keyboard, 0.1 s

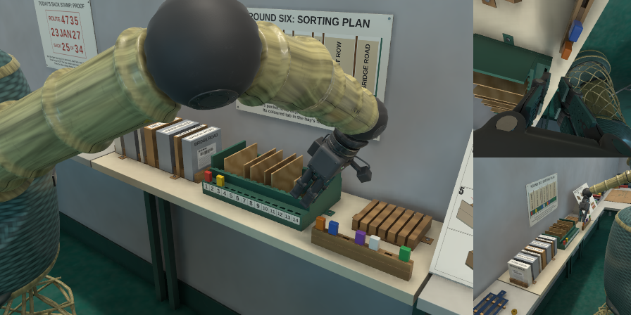R 141 472 871, -40 86 32, -63 -1 -77, 18. Base. Camera 585, -1 40 92, 100 3 0

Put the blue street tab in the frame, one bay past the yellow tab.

> d13 f1 s12
